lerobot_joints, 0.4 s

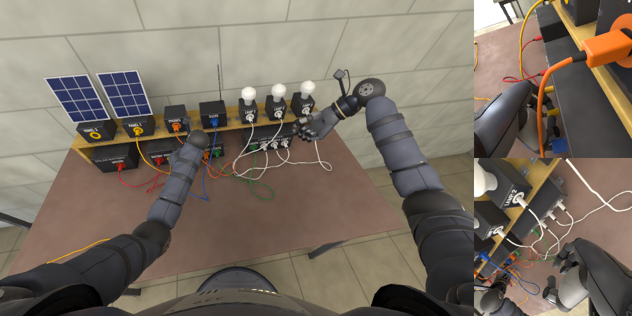R joints 44 37 -26 83 86 -95 97, 562 -181 233, -17 95 -26, 28 -20 -94, 7, tips 18 31 106, 18 63 108, 6 44 74, -10 41 66, -21 39 59. L joints 27 -1 -17 76 -28 -103 125, 584 228 26, 37 -2 -93, 31 -94 14, 0, tips 15 -37 105, 19 -58 108, 6 -45 63, -10 -42 56, -22 -41 51. Torso joints 773. Base. Head 0 53. Camera 120 1 657, 61 0 -79, 0 -100 0
{"right_j1.pos": 44.5, "right_j2.pos": 37.4, "right_j3.pos": -25.8, "right_j4.pos": 82.7, "right_j5.pos": 85.5, "right_j6.pos": -95.0, "right_j7.pos": 97.2, "right_grip.pos": 7, "right_thumb_x.pos": 18.0, "right_thumb_y.pos": 31.5, "right_thumb_z.pos": 106.1, "right_index_x.pos": 17.7, "right_index_y.pos": 63.1, "right_index_z.pos": 107.7, "right_middle_x.pos": 6.4, "right_middle_y.pos": 43.9, "right_middle_z.pos": 74.3, "right_ring_x.pos": -9.9, "right_ring_y.pos": 40.6, "right_ring_z.pos": 65.5, "right_little_x.pos": -21.4, "right_little_y.pos": 39.0, "right_little_z.pos": 59.5, "left_j1.pos": 27.4, "left_j2.pos": -0.6, "left_j3.pos": -17.0, "left_j4.pos": 75.7, "left_j5.pos": -27.7, "left_j6.pos": -103.2, "left_j7.pos": 125.4, "left_grip.pos": 0, "left_thumb_x.pos": 15.4, "left_thumb_y.pos": -37.1, "left_thumb_z.pos": 104.8, "left_index_x.pos": 18.6, "left_index_y.pos": -57.8, "left_index_z.pos": 108.2, "left_middle_x.pos": 6.2, "left_middle_y.pos": -44.7, "left_middle_z.pos": 63.4, "left_ring_x.pos": -9.9, "left_ring_y.pos": -42.5, "left_ring_z.pos": 56.2, "left_little_x.pos": -21.9, "left_little_y.pos": -41.3, "left_little_z.pos": 51.2, "t1.pos": 773.1, "forward.pos": 0.0, "left.pos": 0.0, "turn_left.pos": 0.0, "pan.pos": 0.0, "tilt.pos": 52.7}

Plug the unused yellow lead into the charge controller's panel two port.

{"right_j1.pos": 44.6, "right_j2.pos": 37.3, "right_j3.pos": -25.9, "right_j4.pos": 82.4, "right_j5.pos": 85.5, "right_j6.pos": -95.0, "right_j7.pos": 97.0, "right_grip.pos": 8, "right_thumb_x.pos": 18.1, "right_thumb_y.pos": 31.4, "right_thumb_z.pos": 106.1, "right_index_x.pos": 17.9, "right_index_y.pos": 62.9, "right_index_z.pos": 108.4, "right_middle_x.pos": 6.3, "right_middle_y.pos": 44.1, "right_middle_z.pos": 74.5, "right_ring_x.pos": -9.9, "right_ring_y.pos": 40.6, "right_ring_z.pos": 65.7, "right_little_x.pos": -20.8, "right_little_y.pos": 39.2, "right_little_z.pos": 59.2, "left_j1.pos": 26.9, "left_j2.pos": -0.4, "left_j3.pos": -17.1, "left_j4.pos": 76.7, "left_j5.pos": -27.7, "left_j6.pos": -103.2, "left_j7.pos": 124.9, "left_grip.pos": 9, "left_thumb_x.pos": 17.9, "left_thumb_y.pos": -30.6, "left_thumb_z.pos": 106.9, "left_index_x.pos": 17.6, "left_index_y.pos": -63.2, "left_index_z.pos": 108.2, "left_middle_x.pos": 6.2, "left_middle_y.pos": -43.6, "left_middle_z.pos": 70.8, "left_ring_x.pos": -9.9, "left_ring_y.pos": -40.8, "left_ring_z.pos": 62.7, "left_little_x.pos": -21.8, "left_little_y.pos": -39.7, "left_little_z.pos": 56.3, "t1.pos": 773.1, "forward.pos": 0.0, "left.pos": 0.0, "turn_left.pos": 0.0, "pan.pos": 0.0, "tilt.pos": 52.7}
